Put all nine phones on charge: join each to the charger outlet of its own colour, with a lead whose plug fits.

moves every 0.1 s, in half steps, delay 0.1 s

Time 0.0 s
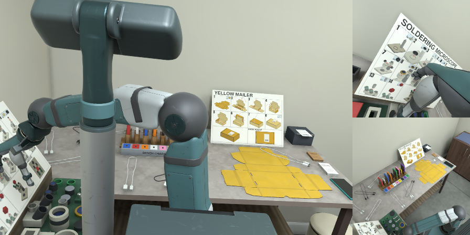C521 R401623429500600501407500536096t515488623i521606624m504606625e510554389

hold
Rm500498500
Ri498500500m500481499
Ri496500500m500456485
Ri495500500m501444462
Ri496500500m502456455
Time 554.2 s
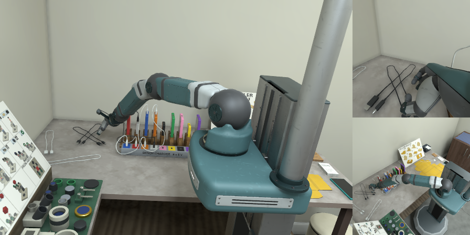C521 R418667598443582503499496600017t517524607i517570608m506544574e494573511

R505546461501492496500
R501536477499496498500
R500530487499498498500
R499520496
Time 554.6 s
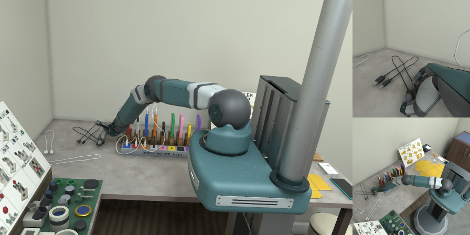C521 R419676591445584501495495600017t517524607i517570608m506544574e492575510

R500512500
R500506500
hold
R500500500
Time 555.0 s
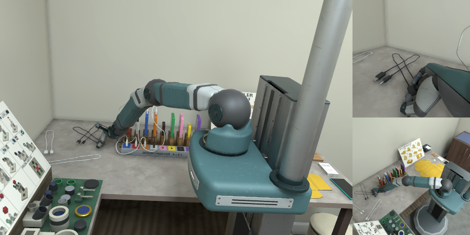C521 R419679591446584501494495600017t517524607i517570608m506544574e493579510

Rt501505500i501495500
hold
Ri500495500
Ri500495500
Ri500495500
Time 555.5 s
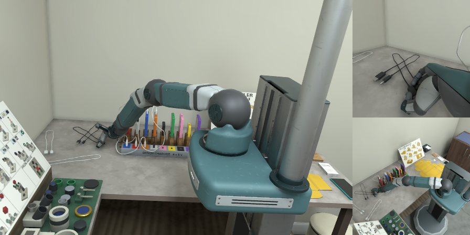C521 R419679591446584501494495600011t518528607i518565608m506544574e493579510

Rt500502500i500499500
Rt499500499i500498499
Rt500504497i501494497m500500497
Rt500505497i501492496
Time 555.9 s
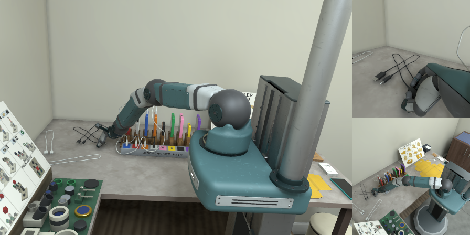C521 R419679591446584501494495600008t518530607i518563608m506544574e493579510

Ri501494497m500500497
Rt501507499i501494498m500500497
Rm500500497
Rt501507498i501493498m500500497
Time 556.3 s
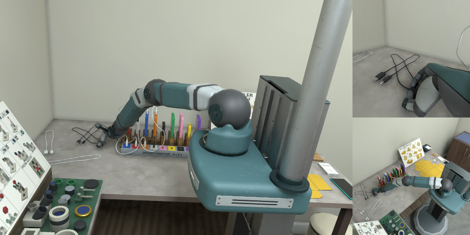C521 R419678591446584501494495600005t518532605i518559607m506544571e493579510

Rt501507497i502492497m500500497
Rt501509495i502490495m500500497
Rt501512494i502488494m500500497
Rt501513493i502486492m500500497
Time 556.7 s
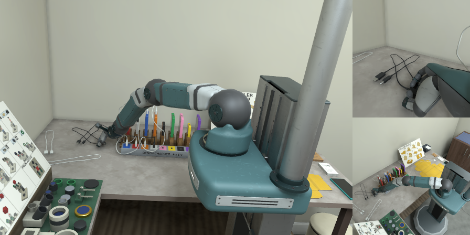C521 R420678591446584501494495600004t518532606i519559608m506544567e493579510

R500500500t501511494i502489494
Rt501504498i501496498m500500501
Rt500499500i499501500
Rt500496500i499504500
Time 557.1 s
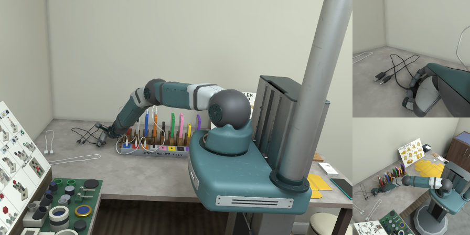C521 R419678591446584501494495600004t518533606i519559608m506544564e493578510

Rt500495501i500505500
Rt500496500i500504500
Rt500499500i500503500m500500503
Ri499501500m500500506
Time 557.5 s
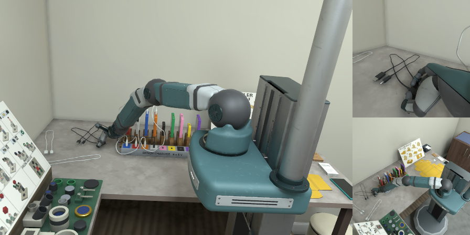C521 R419678591446584501494495600010t518528607i519564608m506544566e493579510

Ri499501500m500500506
R506500500m500500505
R513500500500502500500
R511500501m500500502
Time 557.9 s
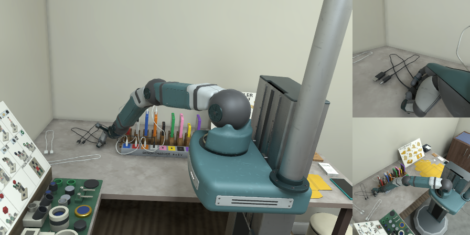C521 R420678591446584501494495600011t518528607i518565608m506544572e493578510

hold
hold
Rt499505500i500495500
hold
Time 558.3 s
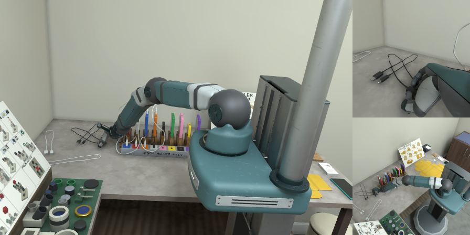C521 R421678591446584501495495600011t518528607i518565608m506544574e493577510

Rt500505500
Rt500499500i500499500
Rt501504497i501494496m500500499
Rt501510494i502488493m500500497
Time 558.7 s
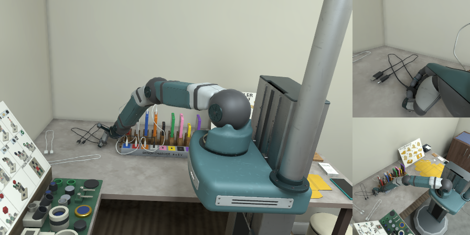C521 R421678591446584501495495600005t517532607i518562608m507544574e493577510

Rt502515492i503485491
Rm500500497
Rt501512494i502488495m500500497
Rt500508496i501492497m500500497
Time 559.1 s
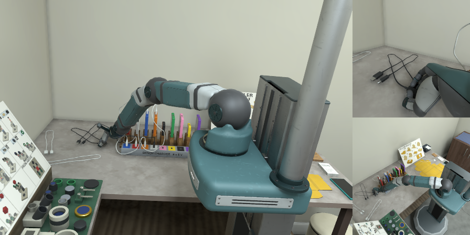C521 R421678591446584501495495600004t518533606i518560607m507544571e493577510

R500502500t500507497i501493498m500500497
R499502498499498498500i501493497m500500497
R502502491501492489500t501508496m500500497
R504502484503484480500t501509495i502491495m500500497
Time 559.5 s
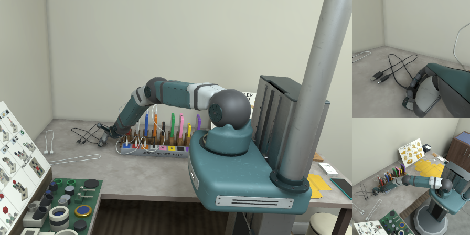C521 R421678591446584501495495600004t518533606i518560608m507544567e493577510

R505502482505478476500t501511494i502489494m500500497
R505502482505474474500t501513493i502488493m500501498
R505502482507474473500t501514492i503486492m500501498
R505502482507474475500t501516491i503485491
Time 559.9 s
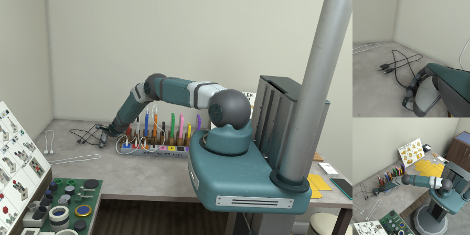C521 R423678587461592497479494598004t518533606i518560607m507544564e492573510

R505504482508472477500
R505504482510472476500
R504504484510472478500
R504504484510472478500
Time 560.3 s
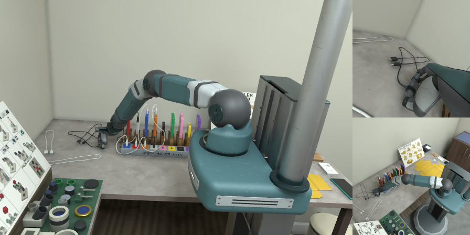C521 R425678583479598497458494591004t518533606i520560607m507545563e491570509

R504504484513470480500
R502504487513470481500
R502504487513472481500
R504506486513470481500
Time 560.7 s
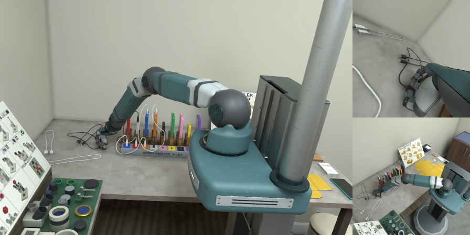C521 R426678581494600504439494579004t518533606i520560607m507545563e490568509

R503504489516470483500
R503506489518472484500
R505506488518472484500
R505506490518472484500
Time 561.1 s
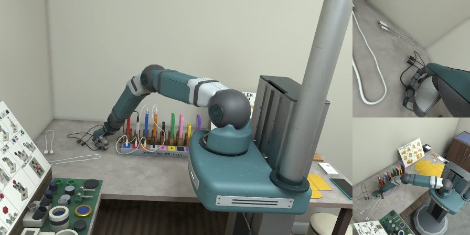C521 R426678579505599516423494563004t518534606i520560607m507545563e489565508

R502504493521472486500
R500506494521472487500
R501504496524474489500
R501504496524474489500
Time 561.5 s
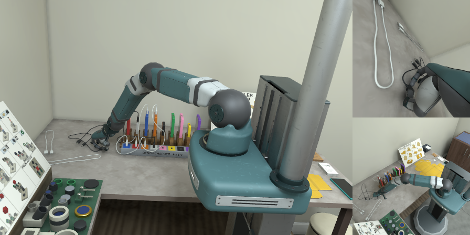C521 R427678578510594532411495545003t517534606i520560608m507545563e488564507

R501504498526476490500t504515492
R501504498527476492500
R501504498529478492500
R501504498529478492500
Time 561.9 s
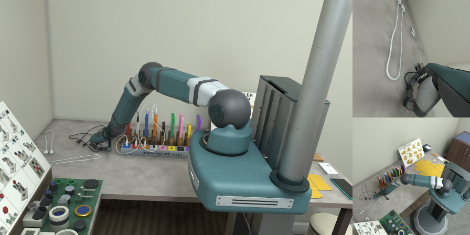C521 R427678578509585551404495526003t518534606i520560608m507545563e487563506

R501504498531480493500
R502504499532482495500
R502504499532482497500
R501502498532484497500
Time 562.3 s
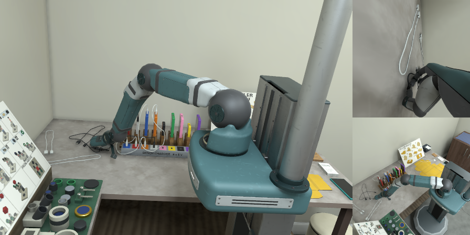C521 R427678578504571570401496510004t519533606i520560608m507545563e486565506

R502502499520490498500
hold
R501502502
hold
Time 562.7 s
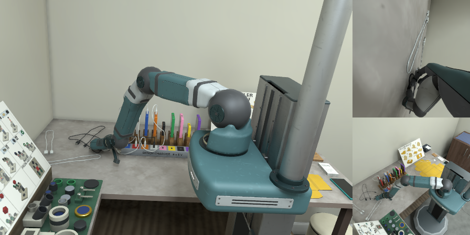C521 R427677578500560580400497502004t519533606i520560608m507545563e486567505

hold
hold
Rt503518490i502482489
Rt503524485i503477484
R501496502t504525484i504477483
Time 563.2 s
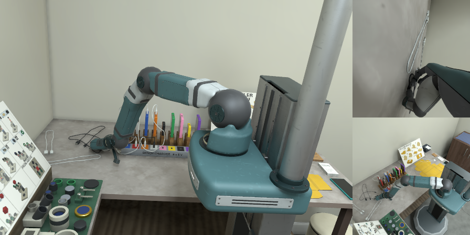C521 R427677578500560580400497502004t519533606i520560608m507545563e486567505

R501486502496502501500t504526483i506475482
R501464502488506501500t503525483i505476483
R501444498480510504500t502522486i505480487m500501499
R511440480474514505500t501518489i504483490m500501498
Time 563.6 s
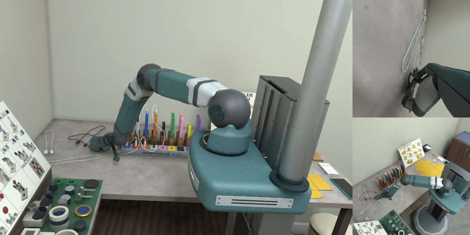C521 R427674578501563577400497504004t520533607i518559608m507545563e486563505

R522448462471516507500t500514492i503487492
R528450454469518507500t500515492i503486492
R530450454468518505500t500517490i503484490m500500501
R530450454470518505500t502520488i501481487
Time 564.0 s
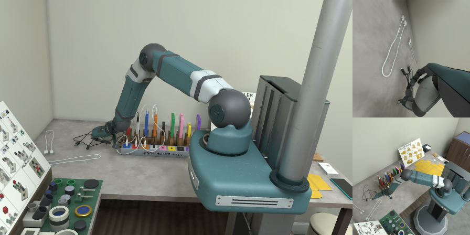C521 R431662571505578562402494517004t520533606i521559608m507546561e488545503

R530448452471520507500t503522486i503479485
R530436452473520506500t503524484i504477483
R531422451474520504500t503527481i506475481
R531414451476518503500
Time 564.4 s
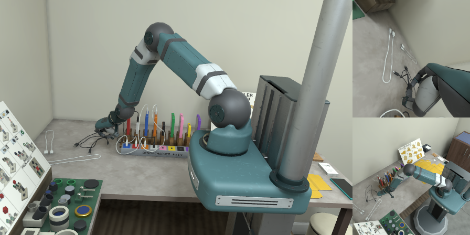C521 R438651559509590543405494532004t519533607i518559608m507546562e492527498

R530412454480516504500
R528412454480516504500
R528412454480516504500
R531412456482518503500
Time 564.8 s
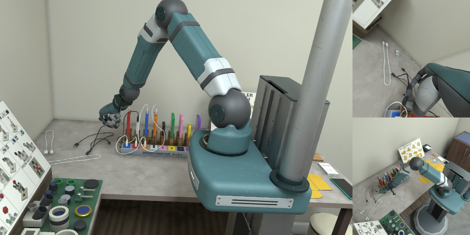C521 R444632548510596527410497544004t519533607i518559609m507546562e501509488

R531412456482518501500
R531412457482516501500
R529410458484516501500
R525406464485514500500
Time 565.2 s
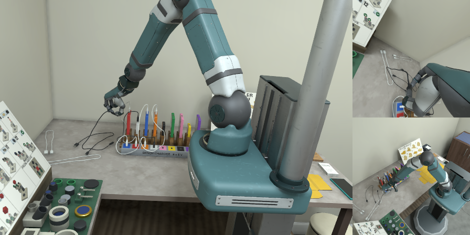C521 R451613537510599513417501555004t519533607i518559609m507546562e512494476

R521402471490510501500
R517400480
R514398485
R511396486
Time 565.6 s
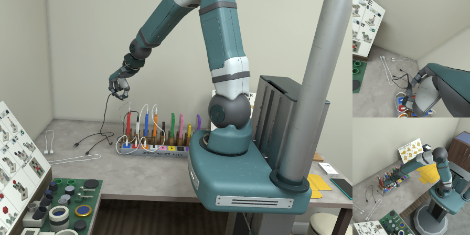C521 R456592530510599505421505561004t519533607i518559609m507546562e525485462

R511396486
R511398486
R511398486
R511398486
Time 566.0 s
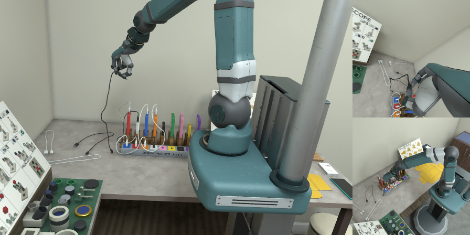C521 R458569527510599505421505561004t519533607i518559609m507546562e536482452

R511406488
R506442492
R501480498t502525482i506476481
Rt501523485i505478484
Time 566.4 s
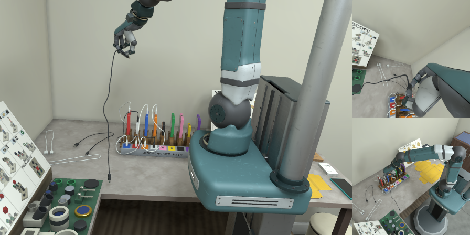C521 R461551524510599505421505561004t519533607i518559609m507546562e542481445

R499502502499500498500t501519488i504481487m500500499
Rt500515491i503485490
Rt500513493i502487492
hold
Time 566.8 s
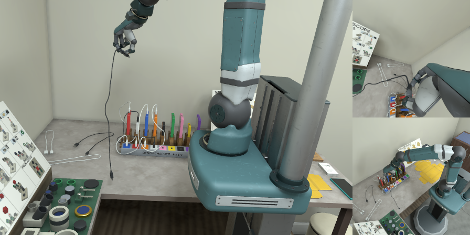C521 R460550525510599504421506561004t519533607i519559609m507546561e541481446

hold
Rm500500501
hold
hold
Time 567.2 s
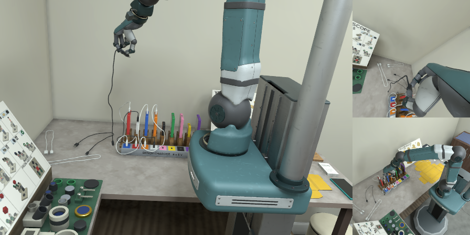C521 R460550525510599504421506561004t519533607i518559609m507546561e541481446

hold
hold
hold
hold
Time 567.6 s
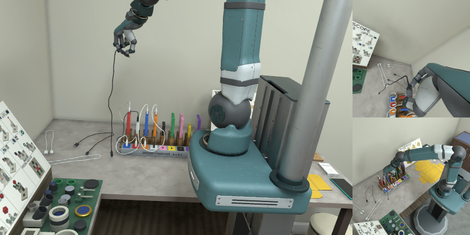C521 R460550525510599504421506561004t519533607i518559609m507546562e541481446

hold
hold
hold
hold
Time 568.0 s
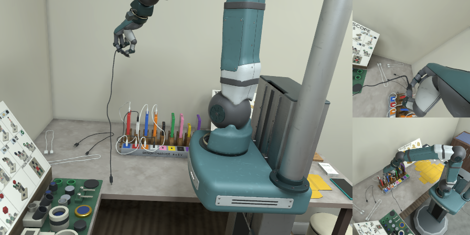C521 R460550525510599504421506561004t519533607i518559609m507546562e541481446

hold
hold
hold
hold
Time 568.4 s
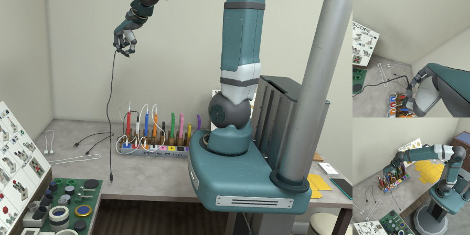C521 R460550525510599504421506561004t519533607i518559609m507546562e541481446

hold
hold
hold
hold
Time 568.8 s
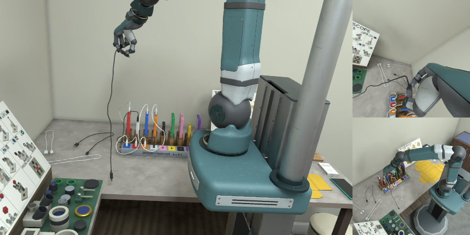C521 R460550525510599504421506561004t519533607i518559609m507546562e541481446

hold
hold
hold
hold
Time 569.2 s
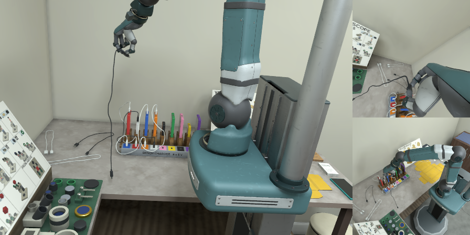C521 R460550525510599504421506561004t519533607i518559609m507546562e541481446

hold
hold
hold
B499500500
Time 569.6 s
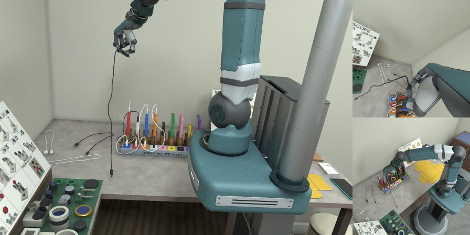C521 R460550525510599504421506561004t519533607i518559609m507546562e541481446

B493500500
B484500500
B474500500
B465500500
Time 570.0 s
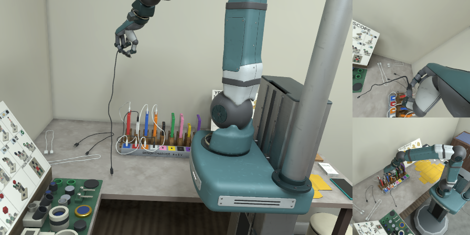C521 R463551525511599504421506561004t519533607i518559609m507546562e544481446

B457500500
B450500501
B444500501
B439500501
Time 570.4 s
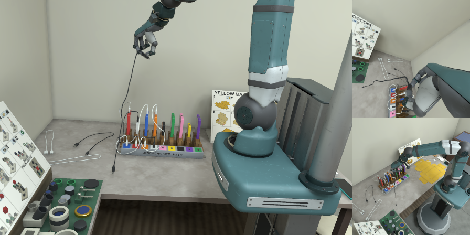C521 R481551526511599504421506561004t519533607i518559609m507546562e563481447

B435500500
B433500500
B432500500
B432500501
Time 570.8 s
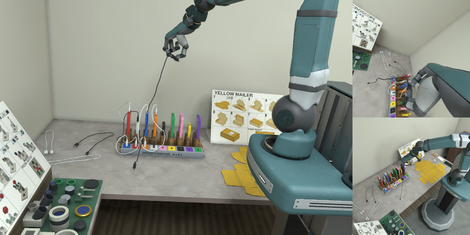C521 R510550528510599504421506561004t519533607i518559609m507546562e591481449

B434500501
B438500500
B443500500
B448500500
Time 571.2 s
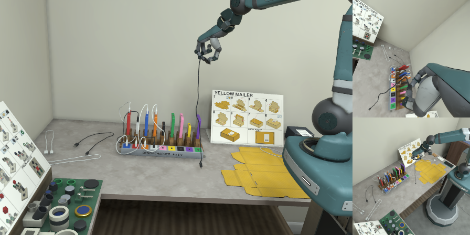C521 R539550529510599504421506561004t519533607i518559609m507546562e620481450

Rt500513493i503486491 B454500500
B462500500
B471500501
B480500501
